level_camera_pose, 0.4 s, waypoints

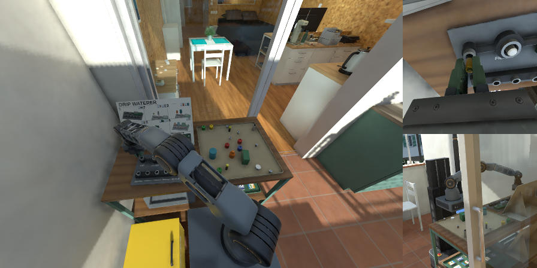R -341 613 426, 0 100 0, 100 0 7, 12. Base. Head -7 47. Camera 693, 0 73 68, 100 0 0
R415653357500600500600500507012 B500500500 E500500

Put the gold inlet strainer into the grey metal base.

R415656356500600499600500507000
